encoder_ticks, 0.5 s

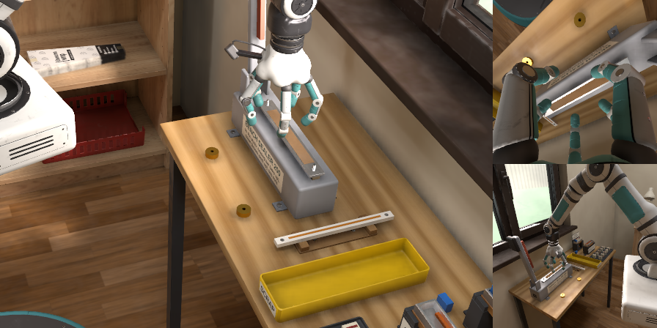R joints 15 33 105 0 42 -1, 570 -132 145, 0 0 -100, 97 -23 0, 89, tips 0 -53 147, 50 -16 146, 31 43 147, -31 43 146, -50 -16 147. Torso joints 679. Base. Camera -294 -1063 1051, 50 59 -63, 80 -60 7
2214,2423,3241,2046,2529,2038,89,0,-53,147,50,-16,146,31,43,147,-31,43,146,-50,-16,147,679,0,0,2048

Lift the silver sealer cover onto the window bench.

2226,2496,3202,2046,2493,2037,89,0,-53,147,51,-16,146,31,43,147,-31,43,146,-50,-16,147,679,0,0,2048
